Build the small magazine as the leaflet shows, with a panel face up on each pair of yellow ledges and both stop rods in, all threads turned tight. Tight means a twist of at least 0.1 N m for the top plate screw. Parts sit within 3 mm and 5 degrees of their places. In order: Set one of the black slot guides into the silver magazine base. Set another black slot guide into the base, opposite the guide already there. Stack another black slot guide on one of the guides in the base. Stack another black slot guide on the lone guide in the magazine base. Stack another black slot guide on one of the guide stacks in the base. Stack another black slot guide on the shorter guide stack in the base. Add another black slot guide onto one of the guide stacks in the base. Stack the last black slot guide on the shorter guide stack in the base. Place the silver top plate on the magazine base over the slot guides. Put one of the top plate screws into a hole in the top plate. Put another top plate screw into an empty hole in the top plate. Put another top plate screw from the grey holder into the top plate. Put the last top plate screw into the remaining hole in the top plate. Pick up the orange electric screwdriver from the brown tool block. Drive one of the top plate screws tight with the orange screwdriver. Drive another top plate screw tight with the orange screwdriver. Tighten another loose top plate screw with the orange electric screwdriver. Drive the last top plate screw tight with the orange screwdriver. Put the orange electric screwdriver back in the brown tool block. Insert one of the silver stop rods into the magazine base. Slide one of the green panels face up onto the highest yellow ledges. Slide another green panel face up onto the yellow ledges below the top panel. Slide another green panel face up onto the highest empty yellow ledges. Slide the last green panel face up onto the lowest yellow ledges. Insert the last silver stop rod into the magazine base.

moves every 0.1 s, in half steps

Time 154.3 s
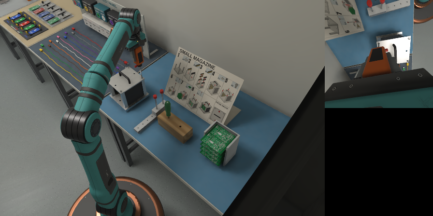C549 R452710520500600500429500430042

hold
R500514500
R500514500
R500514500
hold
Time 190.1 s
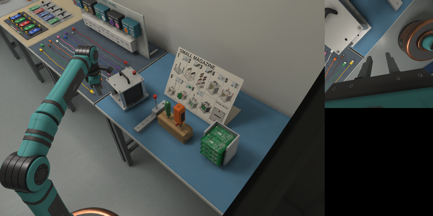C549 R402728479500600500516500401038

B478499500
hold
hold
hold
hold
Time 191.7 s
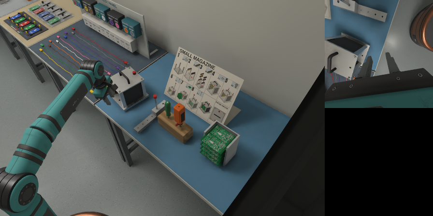C549 R419735469512598513467516407038

R624526459538584488500
R624524459541582489500
R621520456543582491500
R620518454546580494497
R619516450548580495500
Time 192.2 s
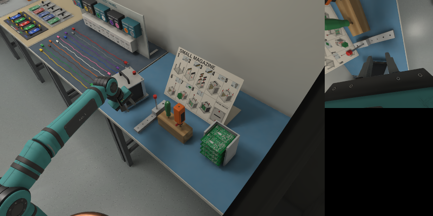C549 R442740462528592526427539444035

R619514448551578497500
R616512445553576496500
R613510443557572497496
R610508440560570499500
R608504438565568502500
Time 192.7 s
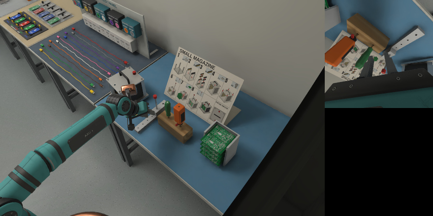C549 R469744450549578539413548514031

R605502435567566503500
R602500434569562504495
R598500431570558508500
R595498429573554510500
R591496428575550511500
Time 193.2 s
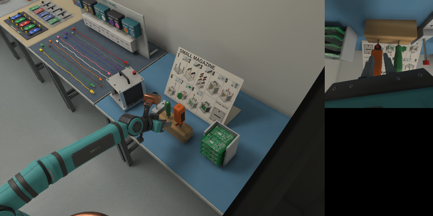C549 R490745436565559547430522568026

R584496428578546513496
R575496431576540513500
R568494435572534514500
R557494442561528513500
R544494453549520512500
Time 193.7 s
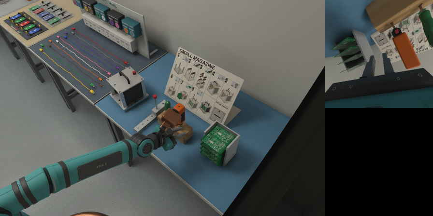C549 R505745423575539554453474584022

R532496463537512509500
R525494469531508508500
R523496469529506509500
R521496472529508509500
R527498462540510512500
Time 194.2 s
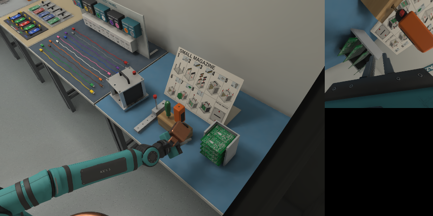C549 R511745416576531557462450578022

R536498449558512518500
R543498435575510526500
R543500429583506532500
R539502430584502536500
R538502432582498538500
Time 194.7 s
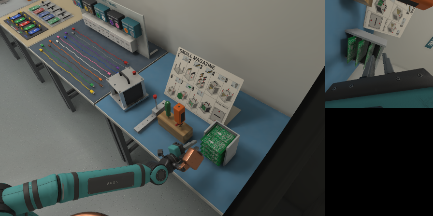C549 R520745404576514564479413545022

R537504445578494537500
R541504460569492535500
R539504483550492526500
R534500503529496515500
R522498513
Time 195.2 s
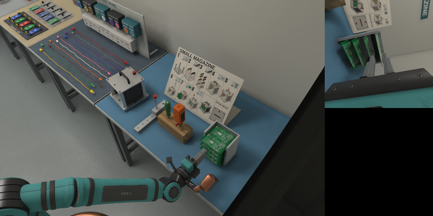C549 R528746397571500571500400501022

R511496511
hold
hold
hold
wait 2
R494496502
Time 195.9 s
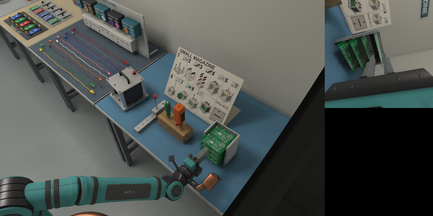C549 R530746398571500570500400500022

hold
R494496502
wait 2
R504498507
R512498515
R521498523
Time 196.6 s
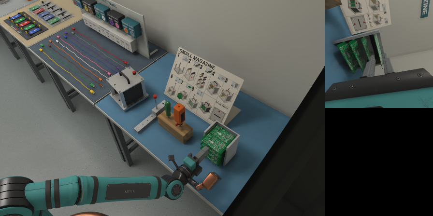C549 R530746399571500570500400500022

R526498528
R523498525
R518498520
R509496512
R503498505500500500478
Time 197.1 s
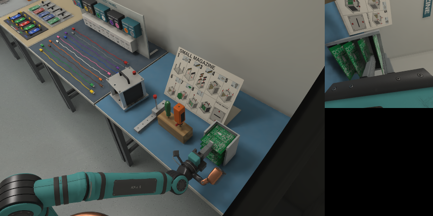C549 R535746404571500570500400500022

hold
hold
hold
R495498497
R486498487
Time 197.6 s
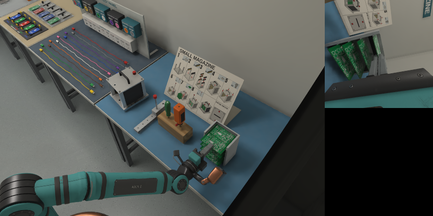C549 R535746404571500570500400500000

R470496473
R447496448
R425496429
R412494416
R407494415
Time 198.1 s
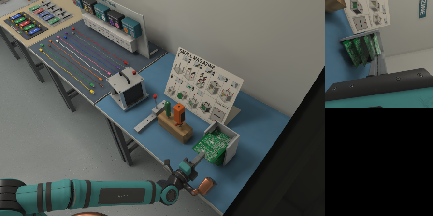C549 R523746392571500570500400500000

R412496434
R418498464
R412498511500502500500
R400498553
R384496584500504500500
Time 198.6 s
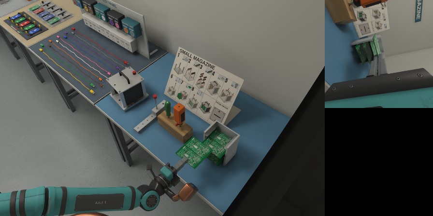C549 R507746389572500570500400500000

R374494595500504500500
R372494596500504500500
R378492592500504500500
R385490588
R390488585500504500500
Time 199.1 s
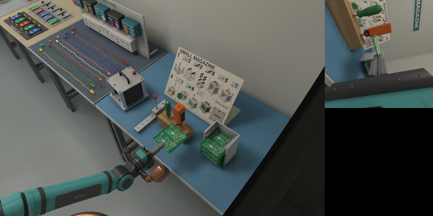C549 R479745410575500567500400500000

R393484582
R395482581500504500500
R395480581500504500500
R395478581500504500500
R395478581500504500500
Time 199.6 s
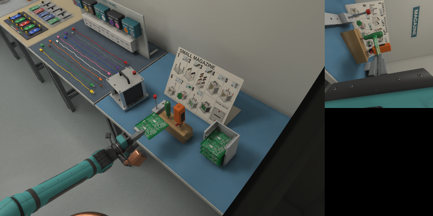C549 R457741427577500564500400500000

R393476582500504500500
R392476584500504500500
R391476587500504500500
R385476590499506498500
R380476594499506498500
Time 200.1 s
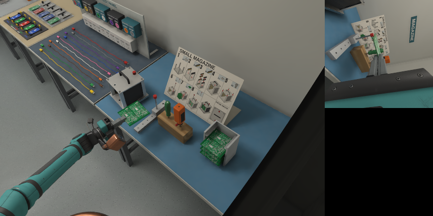C549 R434737445580501560501400501000

R375482597499506498500
R373488600502506499500
R372502602
R372516602502504499500
R374532602501504498500
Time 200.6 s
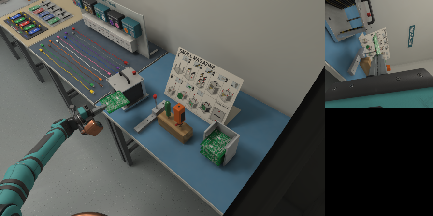C549 R408738466582501557501400501000

R375544599501504498500
R380552596501504498500
R387554590502504499500
R413546579
R443534567
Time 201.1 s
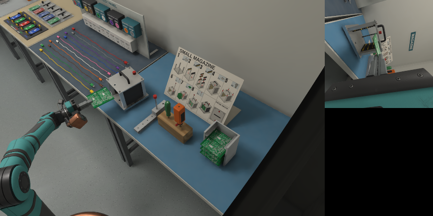C549 R386748484584501554500400501000

R484516550
R512506536
R521498523
R515496510
hold
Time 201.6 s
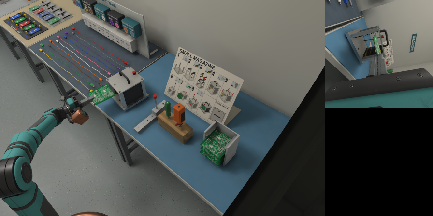C549 R386750492584500554500400500000

hold
hold
hold
R501498498
R503498495
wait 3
R510498508500502500500
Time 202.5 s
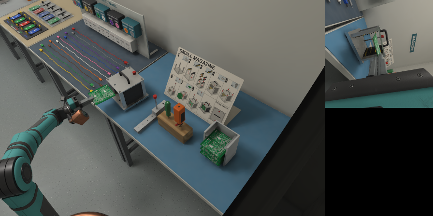C549 R386751492584500555500400500000

R521498517
R531498523
R533498522
R531496517
R524496514501500498500
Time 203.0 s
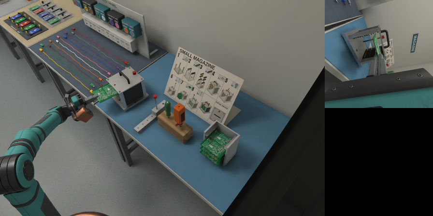C549 R391751496584501554500400500000

R515496510
R508496506502498499500
R504496501500494500500
R508496498500490500500
R512496497500488500500
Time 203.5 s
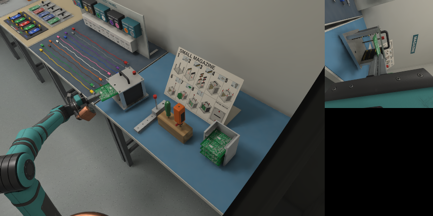C549 R394751497584500555500400500000

R514498496500490500500
R514496498500492500500
R515496500
R513496501
hold
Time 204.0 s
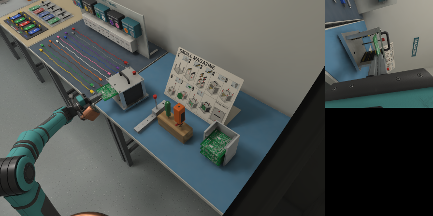C549 R397751498580500560500400500000

hold
hold
R509498504
R520498513
R538498525
R548496533
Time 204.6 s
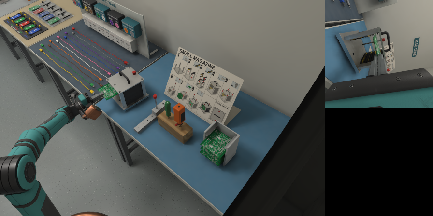C549 R400751500580500560500400500000

R552496534
R546496531
R538498525
R527498518
R517498508
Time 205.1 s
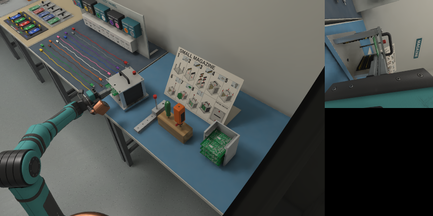C549 R409751507580500560500400500000

R507498502500498500514
hold
R501496498500500500500
hold
R499496496
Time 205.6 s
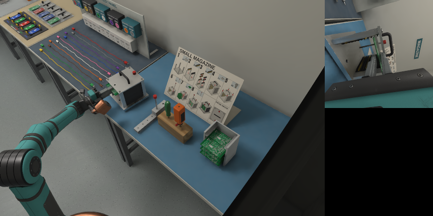C549 R410751507580500560500400500014

R489498490
R479498483
R474502478
R477506477
R490512486
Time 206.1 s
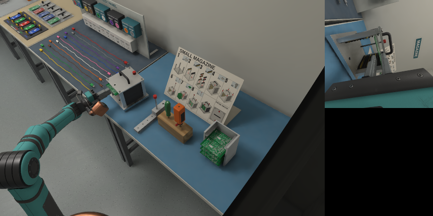C549 R406751505580500560500400500014

R506514498
R523512515
R538506525
R543498528
R540496527
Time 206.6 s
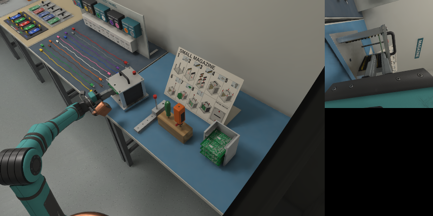C549 R410754508580500560500400500014

R530498521
R523498515
R514496507
hold
R502496499
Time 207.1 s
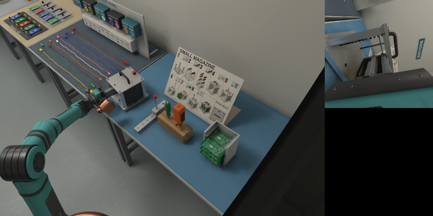C549 R415754511580500560500400500014

hold
hold
R486498487
R472498474
R453496455
R449494439
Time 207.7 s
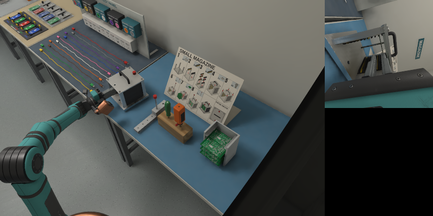C549 R412754509580500560500400500014

R478496425500498500500
R522498418
R571498407
R602498399501498502500
R615498393
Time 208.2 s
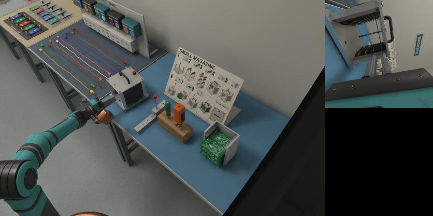C549 R416754491579500561500400500014

R620498390500496500500
R620498390500496500500
R620498390
R620498390500498500500
R620500390500498500503
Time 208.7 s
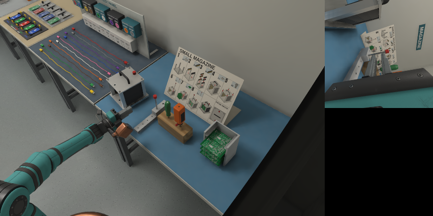C549 R441754469577500564500400500014

R620500390500496500500
R620500390
R620500392500496500500
R620500392
R620500392500498500500
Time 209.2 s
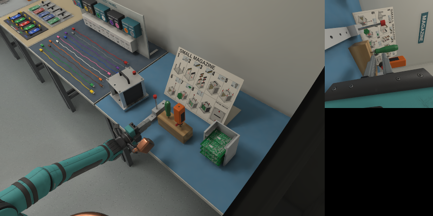C549 R467755446575500567500400500017

R620500390500498500500
R620500390500496500503
R622500391
R622500391500498500500
R622500391500498500500
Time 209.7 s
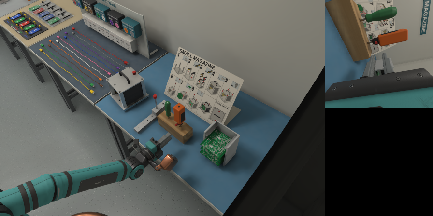C549 R492755424573500569500400500020

R620498392
R620496392500498500500
R617496395
R613496402502498499500
R596498425
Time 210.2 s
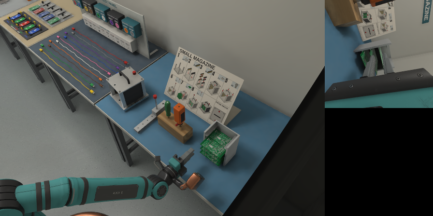C549 R517755401571500570500400501020

R579498454
R557496489
R540496512
R523496517
hold
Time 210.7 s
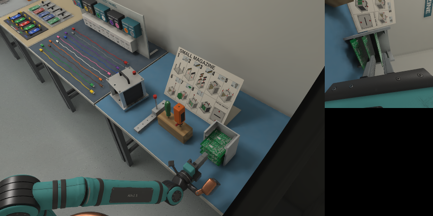C549 R530755398571500571500400500020

R501496502500500500500
hold
hold
hold
R496496501
hold
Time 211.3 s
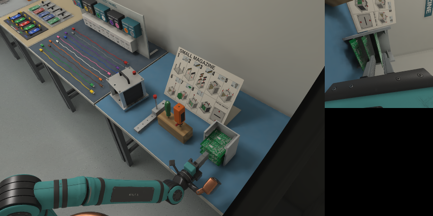C549 R530755398571500571500400500020

R494494502
R494496502
R494496502
hold
hold
R498496501
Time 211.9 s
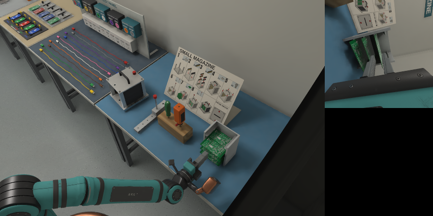C549 R529755398571500571500400500020

R504496507
R512496515
R521498523
R526498526
R523498525
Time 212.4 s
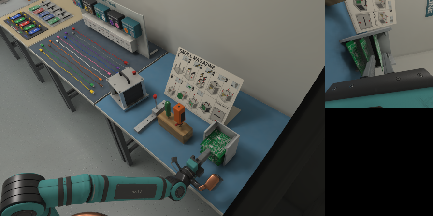C549 R533755402571500571500400500020

R518498520
R509496512
R503496505500500500480
hold
hold
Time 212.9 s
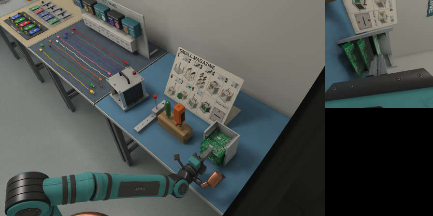C549 R535755404571500571500400500001

hold
R495498497
R487498489
R472496474
R450496451
R430494432
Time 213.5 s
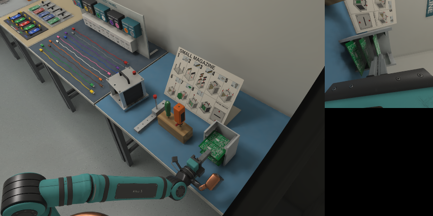C549 R532755401571500571500400500000

R414494417
R412494416
R416494431
R420492457
R418484501500502500500
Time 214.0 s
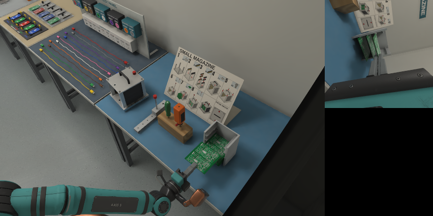C549 R515754385571500571500400500000

R407476541
R393466574499504498500
R383462589499504498500
R378462594500504500500
R378462592500504500500
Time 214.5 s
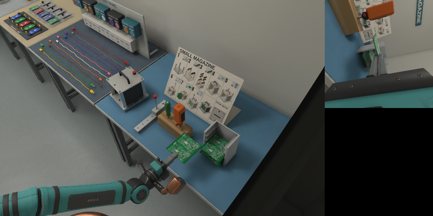C549 R494748399573500568500400500000

R381466589
R384468586500504500500
R390470585500504500500
R394472584500504500500
R393474582500504500500
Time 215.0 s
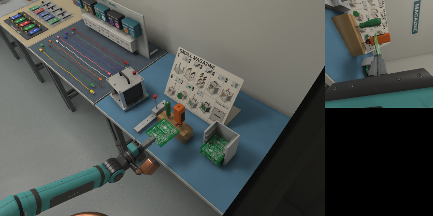C549 R470742417576500565500400500000

R395474581500504500500
R395474581500504500500
R393472582500504500500
R392474584500504500500
R391472587500504500500
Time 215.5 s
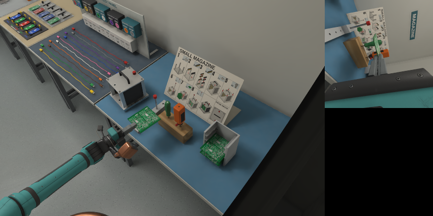C549 R448737435578500562500400500000

R387470590500504500500
R384472593499506498500
R378476594501506498500
R377488597501506498500
R375504599502506499500
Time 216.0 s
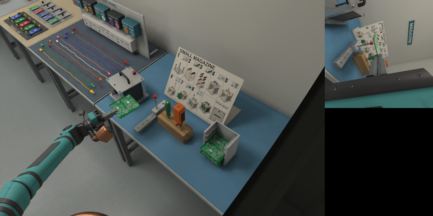C549 R423733454581501559500400501000

R377522599
R380544596502504499500
R385562590501504498500
R391576587
R396582583501504498500
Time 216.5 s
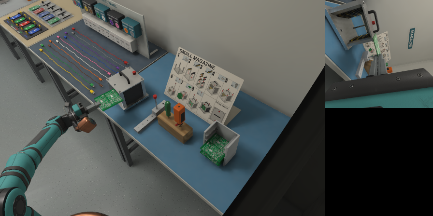C549 R398743473583501556500400500000

R401580580
R418570571
R445554560500502500500
R479534547
R508516537
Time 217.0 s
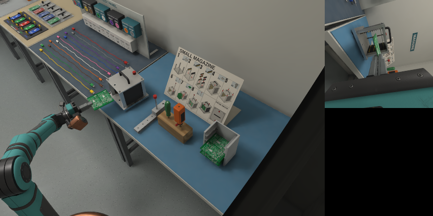C549 R383757488584500554500400500000

R521504525
R518498514
hold
hold
hold
